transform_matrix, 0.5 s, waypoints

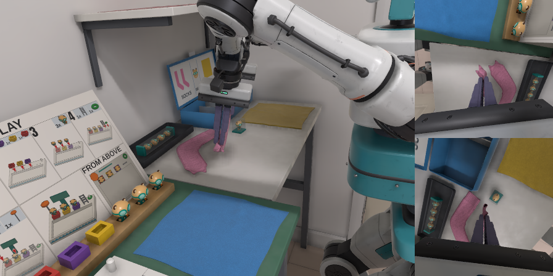R 532 -165 104, 17 9 -98, -94 -27 -18, 4. L 467 66 104, 22 -8 -97, 94 27 19, 4. Base. Camera 110 786 459, 44 -80 -40, -89 -45 -8
right matrix: 0.283 -0.945 0.165 0.532 -0.958 -0.271 0.090 -0.165 -0.040 -0.184 -0.982 0.104; gripper: 0.004
left matrix: -0.250 0.944 0.217 0.467 0.959 0.273 -0.081 0.066 -0.135 0.188 -0.973 0.104; gripper: 0.004
base: 0.000 0.000 0.000

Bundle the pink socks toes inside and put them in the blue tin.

right matrix: 0.281 -0.917 0.283 0.676 -0.960 -0.267 0.088 -0.144 -0.005 -0.296 -0.955 0.097; gripper: 0.006
left matrix: -0.233 0.915 0.328 0.612 0.959 0.273 -0.079 0.088 -0.162 0.297 -0.941 0.097; gripper: 0.007
